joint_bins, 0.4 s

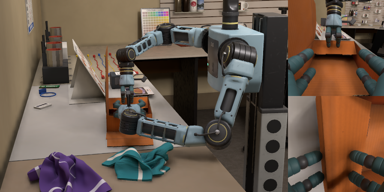R joints 95 53 -106 106 101 -65 -41, 459 -156 47, 0 29 -96, -1 96 29, 36, tips 18 -26 110, 19 26 110, -19 27 111, -19 -26 110. L joints 15 26 -21 93 -65 71 -169, 451 34 95, -1 -100 -2, -100 1 3, 72, tips 19 44 131, 19 -44 131, -19 -44 131, -19 45 131. Torso joints 647. Base. Camera 458 1659 575, -4 -96 -26, -100 4 -2

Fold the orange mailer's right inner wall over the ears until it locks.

128 102 114 120 101 113 155 64 128 130 128 128 126 127 128 126 127 128 130 127 129 128 127 127 128 128 130 166 128 128 128 128 128 128 128 128 128 128 127 128 128 128 128 128
